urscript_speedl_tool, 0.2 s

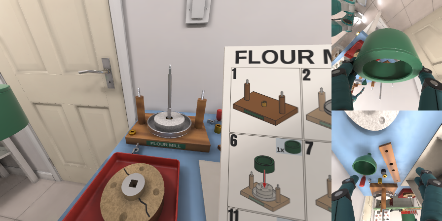R 383 135 305, -48 88 0, -1 -1 -100, 126, tips 0 -73 145, 12 72 147, -12 71 147. L -295 44 122, 37 87 33, -66 -1 75, 125, tips 0 74 145, 12 -68 147, -12 -69 147. Base. Head -14 24. Camera 1067, 0 41 91, 100 0 0

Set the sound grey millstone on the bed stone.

speedl(in_tool([0.165, -0.033, -0.043, 0.35, 0.00, 0.63]), a=5) # right
rq_move(0) # right
set_thumb([0.000, 0.000, 0.000]) # right
set_index([0.000, 0.000, 0.000]) # right
set_middle([0.000, 0.000, 0.000]) # right
speedl(in_tool([0.000, 0.000, 0.000, 0.00, 0.00, 0.00]), a=5) # left
rq_move(31) # left
set_thumb([0.000, 0.000, 0.000]) # left
set_index([0.000, 0.000, 0.000]) # left
set_middle([0.000, 0.000, 0.000]) # left
set_base([0.000, 0.000, 0.00])
set_head([0.00, 0.00])
